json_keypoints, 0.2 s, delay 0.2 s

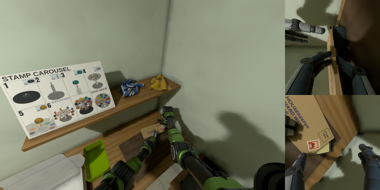R 726 -305 132, 50 -6 -86, 85 -14 51, 126, tips 0 -75 146, 12 74 146, -12 74 146. L 661 -217 60, 85 -49 -20, -17 10 -98, 2, tips 0 10 145, 12 -10 147, -12 -9 146. Base. Camera 123 -13 945, 80 -10 -58, -13 -99 0
{"right": {"points": [665.5, -298.0, 235.3, 663.9, -294.4, 94.9, 788.1, -315.1, 168.9], "thumb": [0.0, -75.1, 145.7], "index": [11.5, 73.9, 146.4], "middle": [-11.5, 73.6, 146.2]}, "left": {"points": [560.0, -157.6, 84.6, 659.6, -215.8, 49.8, 663.4, -218.0, 71.2], "thumb": [0.0, 9.6, 144.8], "index": [11.5, -10.0, 146.6], "middle": [-11.5, -8.7, 146.4]}, "base": [0.0, 0.0, 0.000]}

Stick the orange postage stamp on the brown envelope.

{"right": {"points": [643.5, -315.2, 233.6, 655.9, -312.3, 93.7, 772.3, -297.0, 180.6], "thumb": [0.0, -75.2, 145.6], "index": [11.5, 73.7, 146.2]}, "left": {"points": [551.5, -171.9, 84.9, 651.0, -230.3, 50.4, 654.5, -232.4, 70.0], "thumb": [0.0, -9.6, 134.8], "index": [11.5, 7.8, 137.8], "middle": [-11.5, 3.2, 141.7]}}
